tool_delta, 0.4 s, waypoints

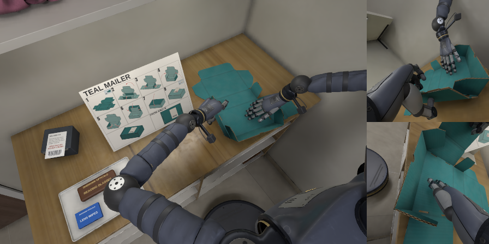R 409 852 530, 27 96 4, -96 27 -2, 30, tips 55 104 75, 27 143 97, 4 154 101, -18 145 98, -40 122 85. L 148 761 482, 35 88 33, -64 48 -60, 31, tips 16 -15 108, 16 -78 108, 6 -43 74, -10 -40 67, -21 -39 60. Base. Camera 870, -1 86 50, 100 1 0

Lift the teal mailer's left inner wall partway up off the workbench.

R505494518512503497486t500501499i500499500m505472522r500499501l500500500 L524436515511501500498t501498499i500500500m500500498r500500500l500500500 B500500500
